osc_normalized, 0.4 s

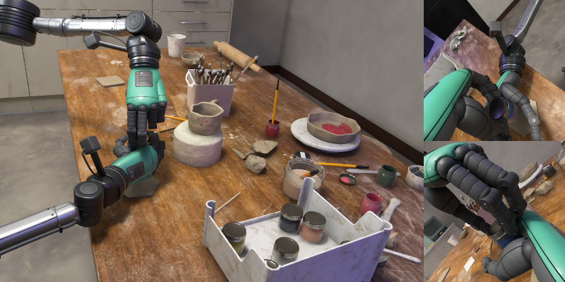R 533 24 89, 9 99 -5, 99 -9 9, 38, tips 16 23 123, 21 74 125, 4 78 125, -12 80 122, -28 82 109. L 527 -33 126, 1 0 -100, 22 98 0, 35, tips 15 -20 125, 24 -70 125, 6 -70 125, -10 -43 56, -22 -42 51. Camera 378 -706 506, 37 79 -49, 92 -38 9

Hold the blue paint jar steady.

[0.000, 0.000, 0.000, 0.000, 0.000, 0.000, 0.39, -0.001, 0.005, 0.007, 0.000, -0.039, 0.005, 0.000, -0.036, 0.005, 0.000, -0.043, 0.000, 0.000, -0.055, 0.000, 0.000, 0.000, 0.000, 0.000, 0.000, 0.000, 0.60, 0.000, 0.000, 0.000, 0.000, 0.000, 0.000, 0.000, 0.000, 0.000, 0.000, 0.000, 0.000, 0.000, 0.000, 0.000]
